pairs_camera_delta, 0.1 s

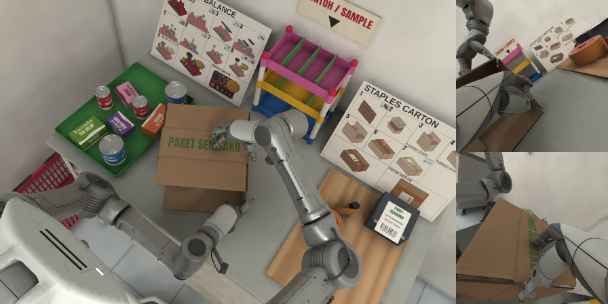R 18 -3 1172, -14 46 88, -90 -42 7, 103, tips 9 -10 133, 25 108 136, 7 111 136, -11 113 131. L 27 200 1234, 24 8 97, -53 85 7, 0, tips 27 -86 102, 31 -119 131, 5 -44 71, -11 -40 63. Base. Camera 2024, 6 -50 -86

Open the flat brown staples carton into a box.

R: position x=-3 y=+5 z=+8 rotation rx=-1.6 ry=+1.6 rz=-1.2 grip=+1 thumb thumb_x=+0 thumb_y=+0 thumb_z=+0 index index_x=+0 index_y=+4 index_z=-1 middle middle_x=-1 middle_y=+7 middle_z=+0 ring ring_x=+0 ring_y=+0 ring_z=+0 | L: position x=-41 y=-12 z=+6 rotation rx=+0.7 ry=+0.8 rz=-0.2 thumb thumb_x=+0 thumb_y=+0 thumb_z=+0 index index_x=+0 index_y=+0 index_z=-1 middle middle_x=+0 middle_y=+0 middle_z=-1 ring ring_x=+0 ring_y=+0 ring_z=+1 | base forward=+0 left=+0 turn_left=+0.0
